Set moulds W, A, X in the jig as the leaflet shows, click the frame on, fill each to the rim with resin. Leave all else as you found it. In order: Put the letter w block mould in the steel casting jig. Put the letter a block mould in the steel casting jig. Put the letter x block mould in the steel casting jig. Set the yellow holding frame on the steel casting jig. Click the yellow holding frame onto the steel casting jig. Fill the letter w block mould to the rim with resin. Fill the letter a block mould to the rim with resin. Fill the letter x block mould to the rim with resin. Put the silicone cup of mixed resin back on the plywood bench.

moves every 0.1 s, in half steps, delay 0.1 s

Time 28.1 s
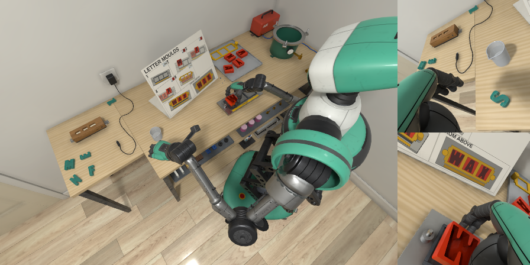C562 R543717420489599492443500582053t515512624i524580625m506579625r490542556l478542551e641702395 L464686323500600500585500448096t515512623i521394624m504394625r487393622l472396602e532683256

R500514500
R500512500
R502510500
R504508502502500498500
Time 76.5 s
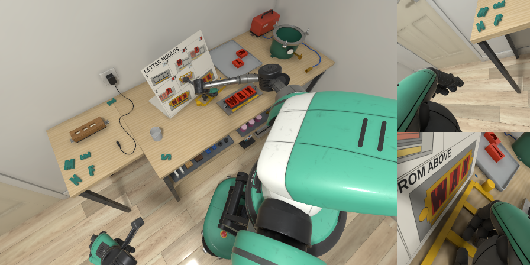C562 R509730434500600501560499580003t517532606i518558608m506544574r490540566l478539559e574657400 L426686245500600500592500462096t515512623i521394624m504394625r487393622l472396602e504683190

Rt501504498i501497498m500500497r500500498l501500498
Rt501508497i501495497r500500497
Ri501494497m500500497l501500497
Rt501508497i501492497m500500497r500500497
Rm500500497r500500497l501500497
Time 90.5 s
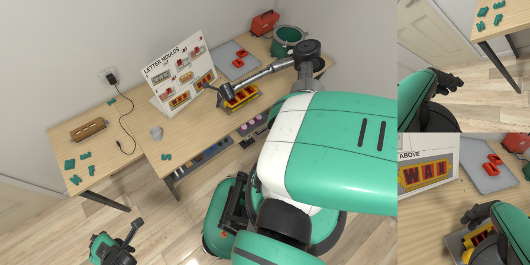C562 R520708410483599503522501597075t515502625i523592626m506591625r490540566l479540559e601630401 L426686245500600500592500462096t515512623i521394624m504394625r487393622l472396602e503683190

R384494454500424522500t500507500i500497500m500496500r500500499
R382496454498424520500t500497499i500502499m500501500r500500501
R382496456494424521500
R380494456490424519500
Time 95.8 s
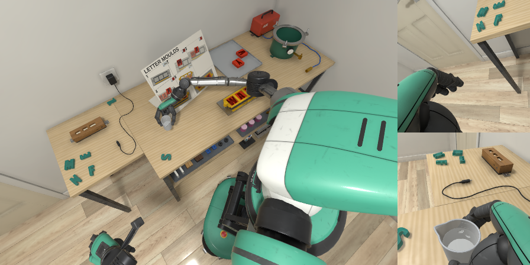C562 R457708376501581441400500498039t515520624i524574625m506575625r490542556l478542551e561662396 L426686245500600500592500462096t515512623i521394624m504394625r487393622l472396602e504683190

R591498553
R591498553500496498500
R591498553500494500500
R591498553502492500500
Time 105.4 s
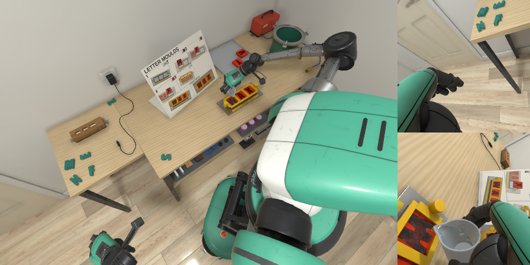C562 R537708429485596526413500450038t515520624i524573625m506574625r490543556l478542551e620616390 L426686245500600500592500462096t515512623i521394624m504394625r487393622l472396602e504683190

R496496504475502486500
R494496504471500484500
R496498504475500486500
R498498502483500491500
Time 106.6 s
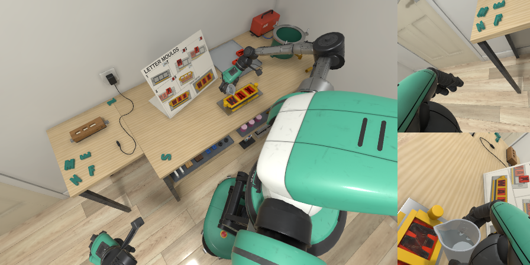C562 R536708429496600505413499451038t515520624i524573625m506574625r490543556l478542551e614619395 L426686245500600500592500462096t515512623i521394624m504394625r487393622l472396602e504683190

hold
hold
hold
hold
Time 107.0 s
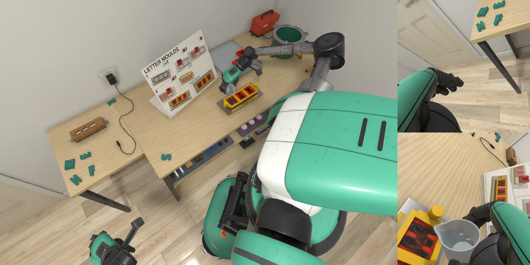C562 R536708429496600505413499451038t515520624i524573625m506574625r490543556l478542551e614619395 L426686245500600500592500462096t515512623i521394624m504394625r487393622l472396602e504683190

hold
hold
hold
hold
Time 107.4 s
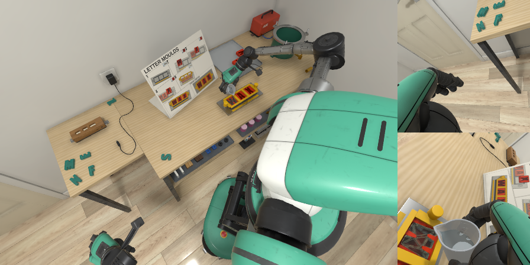C562 R536708429496600505413499451038t515520624i524573625m506574625r490543556l478542551e614619395 L426686245500600500592500462096t515512623i521394624m504394625r487393622l472396602e504683190

hold
hold
hold
hold
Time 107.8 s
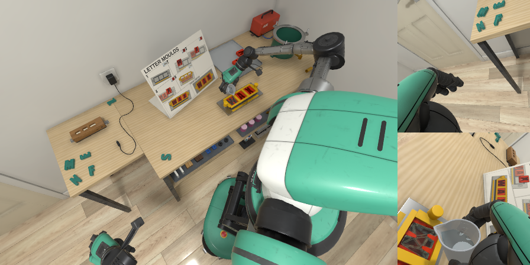C562 R536708429496600505413499451038t515520624i524573625m506574625r490543556l478542551e614619395 L426686245500600500592500462096t515512623i521394624m504394625r487393622l472396602e504683190

hold
hold
hold
hold
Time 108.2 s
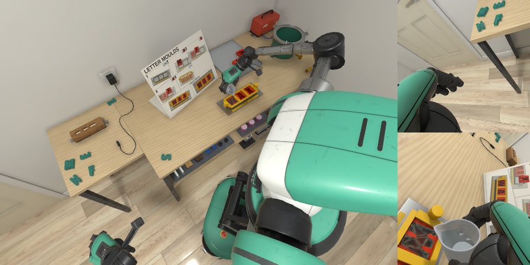C562 R536708429496600505413499451038t515520624i524573625m506574625r490543556l478542551e614619395 L426686245500600500592500462096t515512623i521394624m504394625r487393622l472396602e504683190

hold
hold
hold
hold
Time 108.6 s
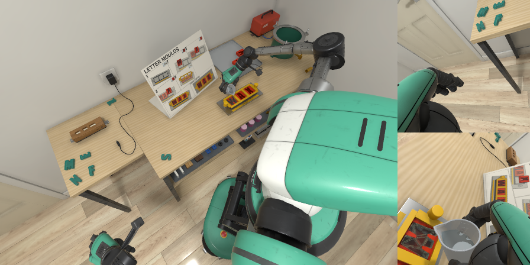C562 R536708429496600505413499451038t515520624i524573625m506574625r490543556l478542551e614619395 L426686245500600500592500462096t515512623i521394624m504394625r487393622l472396602e504683190

hold
hold
hold
hold
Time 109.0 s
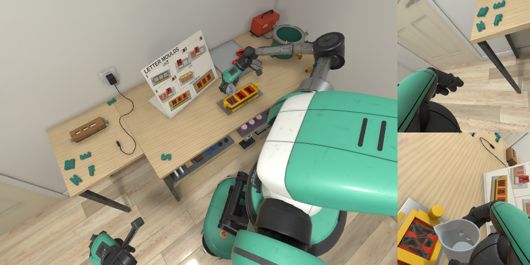C562 R536708429496600505413499451038t515520624i524573625m506574625r490543556l478542551e614619395 L426686245500600500592500462096t515512623i521394624m504394625r487393622l472396602e504683190

hold
hold
hold
hold
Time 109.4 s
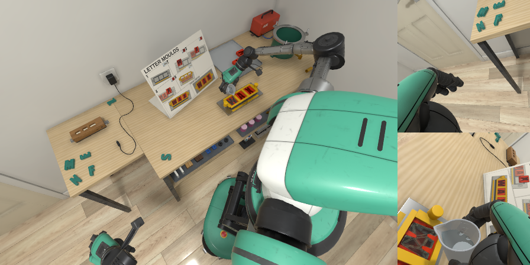C562 R536708429496600505413499451038t515520624i524573625m506574625r490543556l478542551e614619395 L426686245500600500592500462096t515512623i521394624m504394625r487393622l472396602e504683190

hold
hold
hold
hold
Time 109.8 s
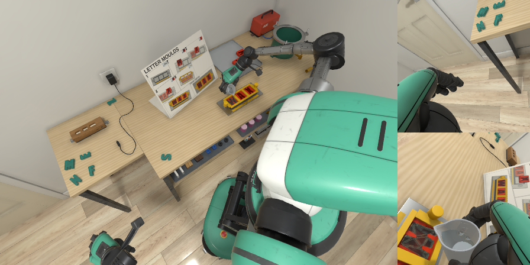C562 R536708429496600505413499451038t515520624i524573625m506574625r490543556l478542551e614619395 L426686245500600500592500462096t515512623i521394624m504394625r487393622l472396602e504683190

R515500513502500502500
R530500528504500504500
R546500540506500503500
R550500544506500503500
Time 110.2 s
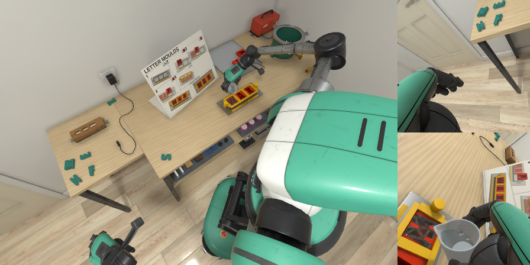C562 R540708432494600507413499451038t515520624i524573625m506574625r490543556l478542551e615619394 L426686245500600500592500462096t515512623i521394624m504394625r487393622l472396602e504683190

R548500542506500503500
R537498535506500505500
R524500518511500507500
R510500505517500509500e525500484
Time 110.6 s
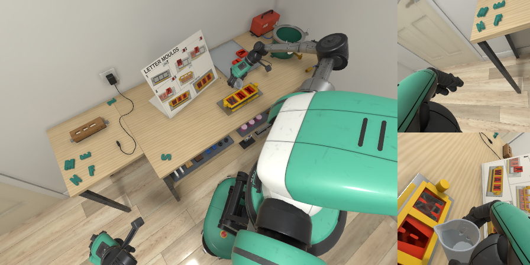C562 R548708440491599512413498451038t515520624i524573625m506574625r490543556l478542551e617619393 L426686245500600500592500462096t515512623i521394624m504394625r487393622l472396602e504683190

R504500496517500509500e529506482
R502500496515500509500
R502502496513500507500
R502500498513500507500e519504486
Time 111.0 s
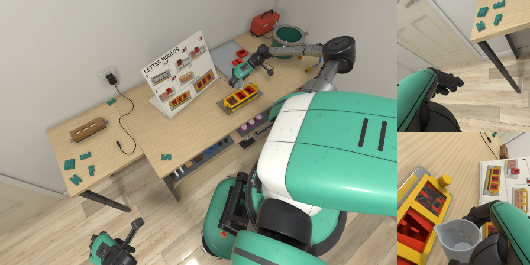C562 R549708441485596523413498451038t515520624i524573625m506574625r490543556l478542551e621620390 L426686245500600500592500462096t515512623i521394624m504394625r487393622l472396602e504683190

R502502498513500507500
R502502498513500507500e521510484
R502500498510500505500
R500500498506500503500
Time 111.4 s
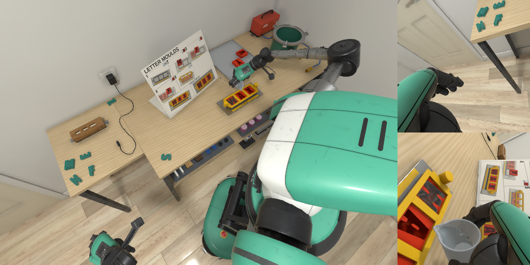C562 R549709441481593531413498451038t515520624i524573625m506574625r490543556l478542551e625621387 L426686245500600500592500462096t515512623i521394624m504394625r487393622l472396602e504683190

Re508510495
hold
hold
hold
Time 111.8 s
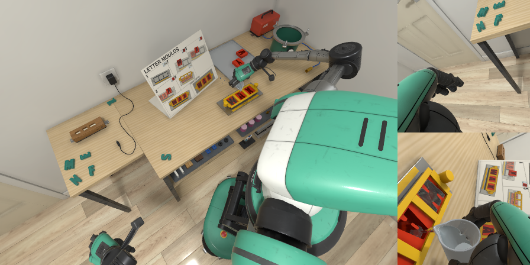C562 R549708441480592533413498451038t515520624i524573625m506574625r490543556l478542551e627622386 L426686245500600500592500462096t515512623i521394624m504394625r487393622l472396602e504683190

hold
hold
hold
hold
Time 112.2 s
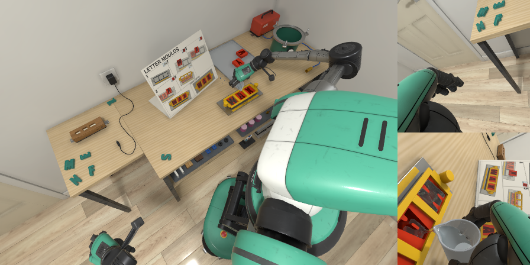C562 R549709441480592533413498451038t515520624i524573625m506574625r490543556l478542551e627622386 L426686245500600500592500462096t515512623i521394624m504394625r487393622l472396602e504683190

hold
hold
hold
hold
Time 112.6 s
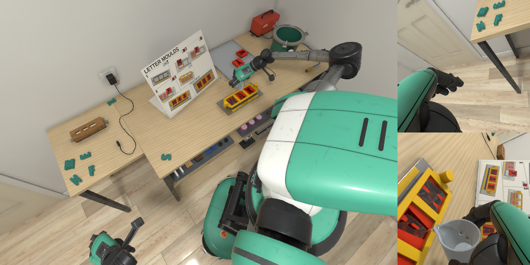C562 R549709441480592533413498451038t515520624i524573625m506574625r490543556l478542551e627622386 L426686245500600500592500462096t515512623i521394624m504394625r487393622l472396602e504683190

hold
hold
hold
hold
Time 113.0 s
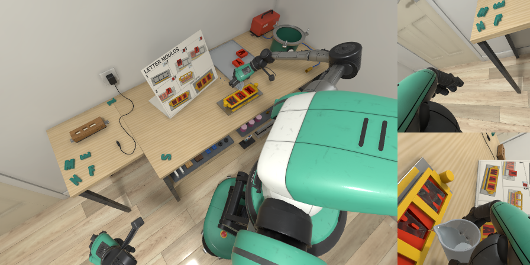C562 R549709441480592533413498451038t515520624i524573625m506574625r490543556l478542551e627622386 L426686245500600500592500462096t515512623i521394624m504394625r487393622l472396602e504683190

hold
hold
R500498498504498504500
R500498498508498505500
